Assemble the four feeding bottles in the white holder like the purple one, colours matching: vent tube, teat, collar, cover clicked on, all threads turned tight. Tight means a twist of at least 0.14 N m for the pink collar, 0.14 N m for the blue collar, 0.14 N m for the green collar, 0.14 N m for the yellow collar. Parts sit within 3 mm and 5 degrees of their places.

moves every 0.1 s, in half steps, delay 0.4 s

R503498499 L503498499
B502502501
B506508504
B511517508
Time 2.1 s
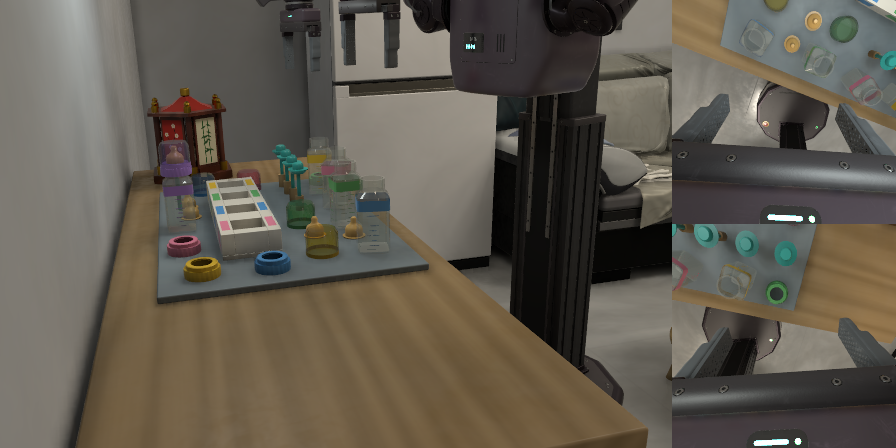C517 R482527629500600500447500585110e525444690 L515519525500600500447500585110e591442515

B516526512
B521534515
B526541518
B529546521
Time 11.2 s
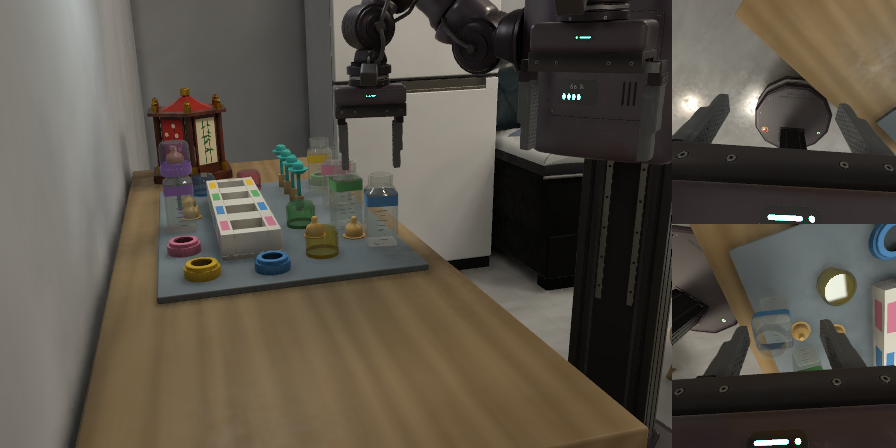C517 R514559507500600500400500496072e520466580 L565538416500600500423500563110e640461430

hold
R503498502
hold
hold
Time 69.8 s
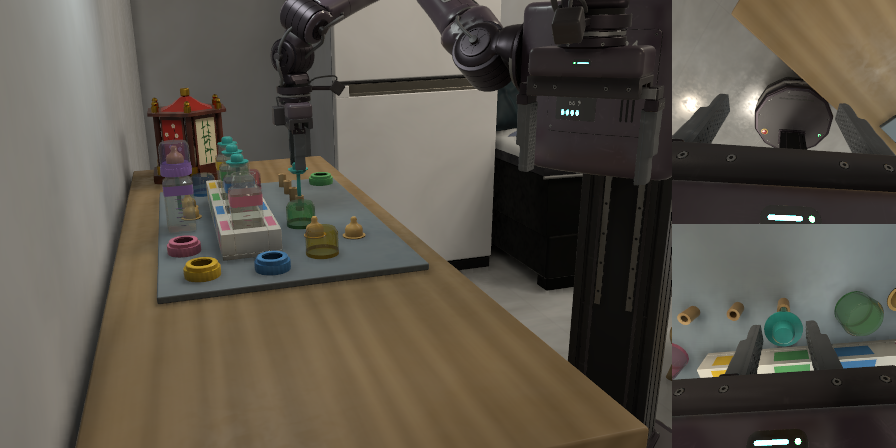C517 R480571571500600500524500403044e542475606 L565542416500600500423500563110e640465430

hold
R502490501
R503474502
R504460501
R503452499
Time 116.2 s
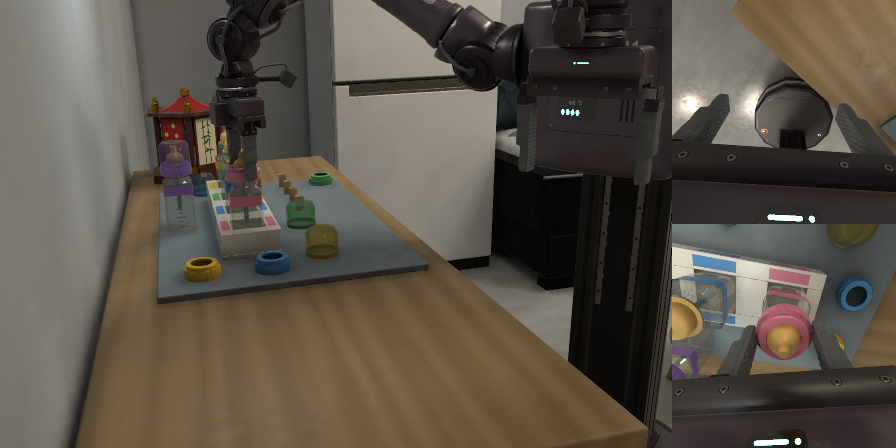C517 R461562514499600500520500402055e511476569 L565542416500600500423500563110e640465430

R502504501500606500500e502496494
R502504501499606502500e499500497
R502504501499608502500e498502499
R502504501498608499500e497504498
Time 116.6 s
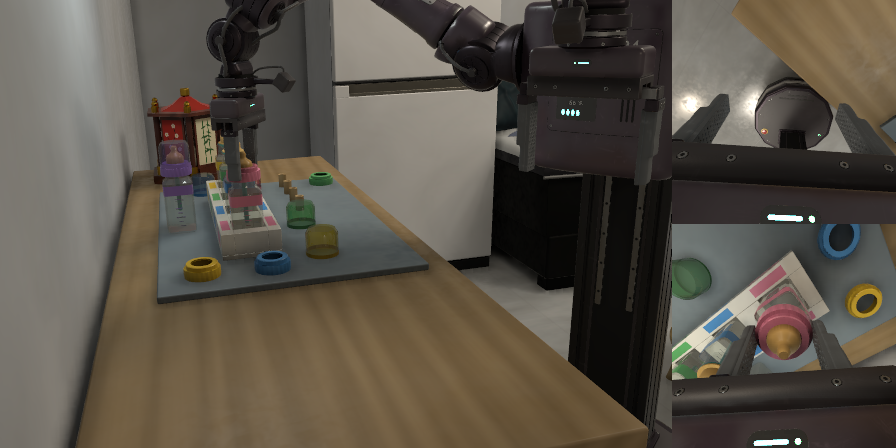C517 R461562514500600500452500412055e510476569 L565542416500600500423500563110e640465430

R502504501498606499500e497502498
R503504502500606500500
R503504502500606500500e498502496
R503504502500608500500
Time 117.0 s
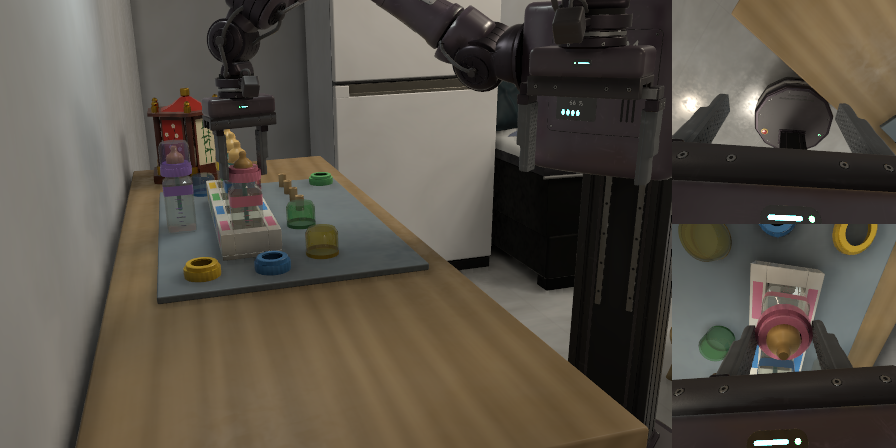C517 R461562514500600500404500474055e511476569 L565542416500600500423500563110e640465430

R503504502500608500500e497502493
R503504502498606499500e499500494
R503504502500606500500
R503504502498606499500e491510499
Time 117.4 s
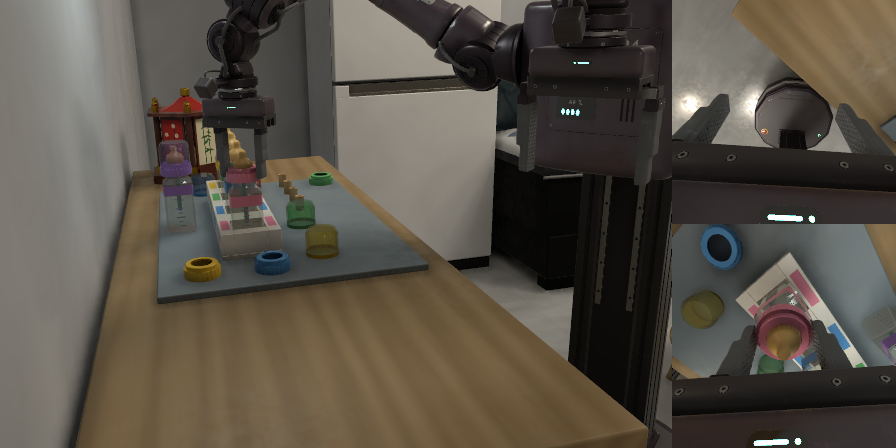C517 R461562514499600500419499559055e510477569 L565542416500600500423500563110e640465430

R503504502498600499500
R504504501500562500500e496504495
R503504499498524499500
hold
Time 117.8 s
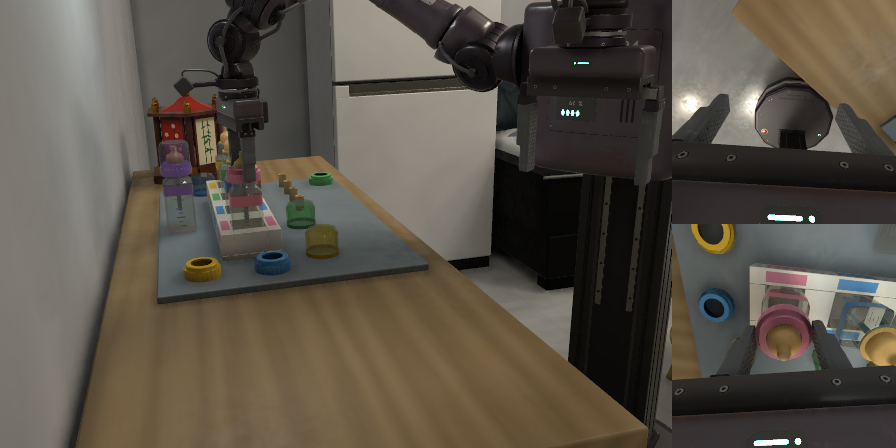C517 R461562514499600500477500597055e510477570 L565542416500600500423500563110e640465430

hold
R502498501500500500500
hold
hold
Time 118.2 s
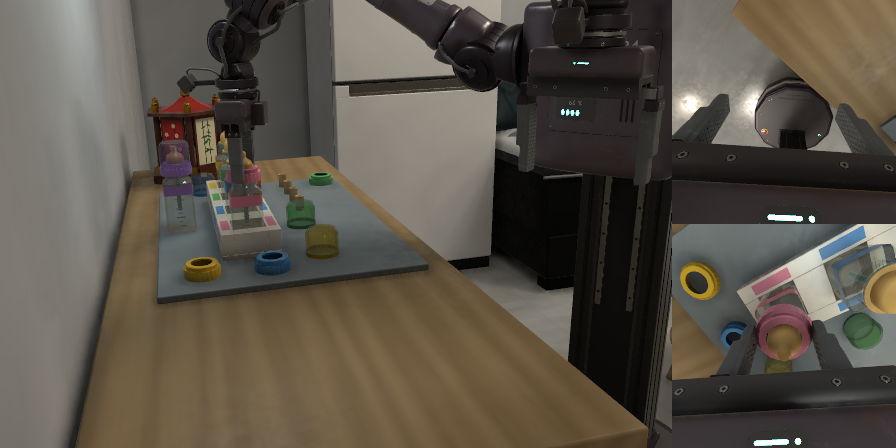C517 R461562514500600500514500599055e510477570 L565542416500600500423500563110e640465430

hold
R503498499500500500511
hold
hold
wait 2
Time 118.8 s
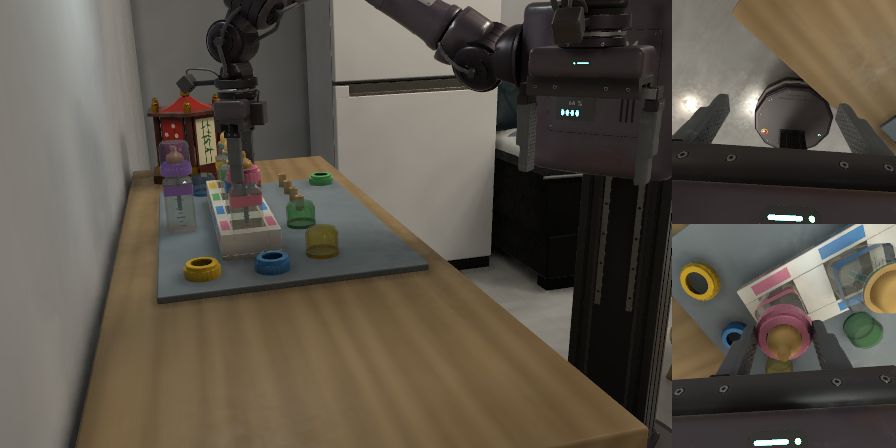C517 R461562514500600500514500599055e510477569 L565542416500600500423500563110e640465430

hold
R503498502499498502500
R503500502499464502500
R503502502500420500500
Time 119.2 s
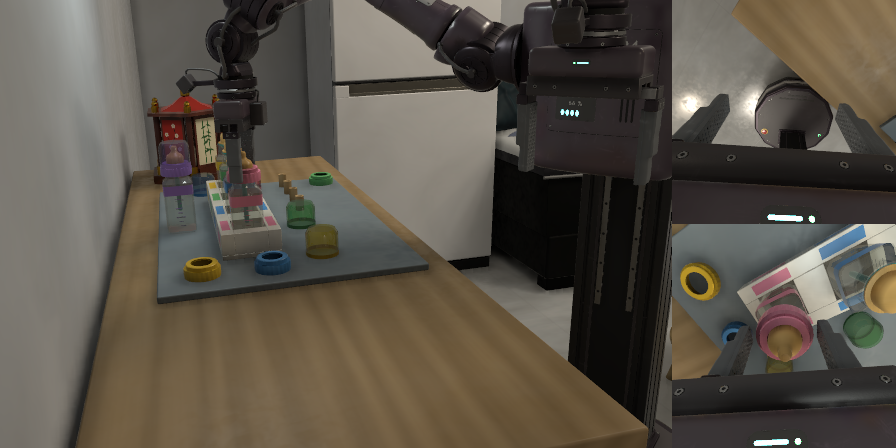C517 R461562513500600500514500599066e510477569 L565542416500600500423500563110e640465430

R504500501500398500500
R504500501500394500500
R504498501502394501500
R502496501501392503500
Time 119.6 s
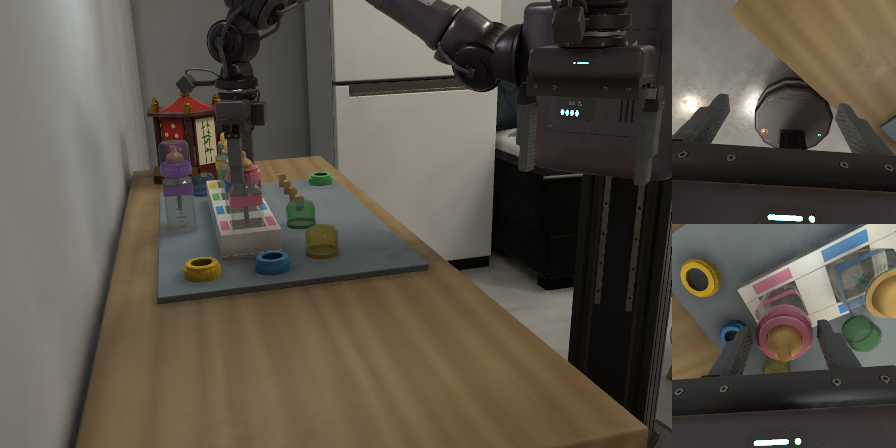C517 R461563514500600500485500599066e511476569 L565542416500600500423500563110e640465430

R502496501500392500500e507488486
R503498499500394500500e501496488
R503500499500394500500e498498492
R503498502500394500500e496502495
